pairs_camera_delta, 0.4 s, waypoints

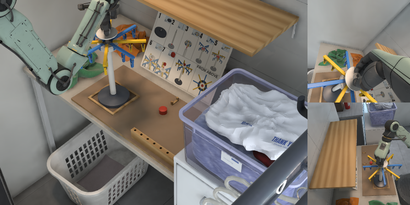R -186 -288 1888, 4 73 68, -15 -67 73, 18, tips 19 35 149, 31 72 150, 7 73 150, -13 52 67. Camera 1437, -3 -73 -68

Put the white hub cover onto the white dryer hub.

position x=-2 y=+9 z=+9 grip=-15 thumb thumb_x=+1 thumb_y=+13 thumb_z=-4 index index_x=-1 index_y=-5 index_z=-2 middle middle_x=+0 middle_y=-7 middle_z=-3 ring ring_x=+0 ring_y=+0 ring_z=+0
